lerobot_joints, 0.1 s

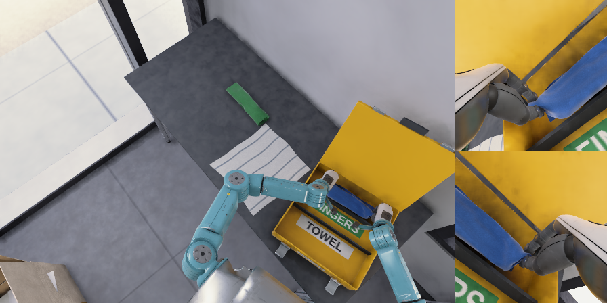R joints 82 29 -83 84 37 -59 60, 655 -118 79, 14 2 -99, 98 11 14, 0, tips 16 39 124, 22 52 126, 4 44 123. L joints 75 23 -75 88 26 -76 70, 636 96 80, 15 1 -99, -99 -7 -15, 0, tips 17 -36 125, 22 -52 126, 2 -47 124. Torso joints 263. Base. Camera 118 105 1339, 26 29 -92, 67 -74 -4
{"right_j1.pos": 81.6, "right_j2.pos": 28.7, "right_j3.pos": -82.7, "right_j4.pos": 84.2, "right_j5.pos": 36.8, "right_j6.pos": -59.4, "right_j7.pos": 59.9, "right_grip.pos": 0, "right_thumb_x.pos": 15.9, "right_thumb_y.pos": 38.7, "right_thumb_z.pos": 124.3, "right_index_x.pos": 21.9, "right_index_y.pos": 51.7, "right_index_z.pos": 126.0, "right_middle_x.pos": 4.2, "right_middle_y.pos": 44.0, "right_middle_z.pos": 123.2, "left_j1.pos": 75.4, "left_j2.pos": 23.0, "left_j3.pos": -75.2, "left_j4.pos": 87.7, "left_j5.pos": 25.8, "left_j6.pos": -75.5, "left_j7.pos": 69.6, "left_grip.pos": 0, "left_thumb_x.pos": 16.6, "left_thumb_y.pos": -36.3, "left_thumb_z.pos": 124.6, "left_index_x.pos": 21.5, "left_index_y.pos": -51.9, "left_index_z.pos": 126.1, "left_middle_x.pos": 2.4, "left_middle_y.pos": -46.7, "left_middle_z.pos": 124.4, "t1.pos": 262.8, "forward.pos": 0.0, "left.pos": 0.0, "turn_left.pos": 0.0}

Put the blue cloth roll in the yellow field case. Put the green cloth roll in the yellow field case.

{"right_j1.pos": 81.0, "right_j2.pos": 28.5, "right_j3.pos": -82.8, "right_j4.pos": 83.9, "right_j5.pos": 35.4, "right_j6.pos": -58.7, "right_j7.pos": 60.5, "right_grip.pos": 0, "right_thumb_x.pos": 18.4, "right_thumb_y.pos": 68.3, "right_thumb_z.pos": 109.9, "right_index_x.pos": 18.6, "right_index_y.pos": 29.6, "right_index_z.pos": 115.1, "right_middle_x.pos": 5.1, "right_middle_y.pos": 37.7, "right_middle_z.pos": 119.3, "left_j1.pos": 75.0, "left_j2.pos": 22.8, "left_j3.pos": -75.3, "left_j4.pos": 86.9, "left_j5.pos": 25.4, "left_j6.pos": -74.7, "left_j7.pos": 69.6, "left_grip.pos": 0, "left_thumb_x.pos": 18.7, "left_thumb_y.pos": -67.9, "left_thumb_z.pos": 109.7, "left_index_x.pos": 19.0, "left_index_y.pos": -29.0, "left_index_z.pos": 114.9, "left_middle_x.pos": 4.8, "left_middle_y.pos": -38.8, "left_middle_z.pos": 119.7, "t1.pos": 262.9, "forward.pos": 0.1, "left.pos": -0.1, "turn_left.pos": 0.0}
